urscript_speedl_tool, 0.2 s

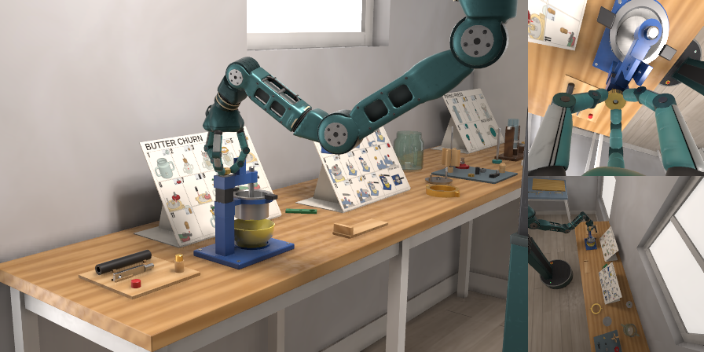R -96 334 1643, 0 100 -1, 70 -1 -71, 26, tips 0 -22 150, 18 10 150, -18 10 151. Base. Camera 567, 0 21 98, 100 0 0

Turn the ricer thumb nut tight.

speedl(in_tool([0.001, 0.001, 0.005, 0.01, -0.01, 1.81]), a=5)
rq_move(236)
set_thumb([0.000, -0.013, 0.008])
set_index([0.013, 0.008, 0.010])
set_middle([-0.014, 0.009, 0.015])
set_base([0.000, 0.000, 0.00])
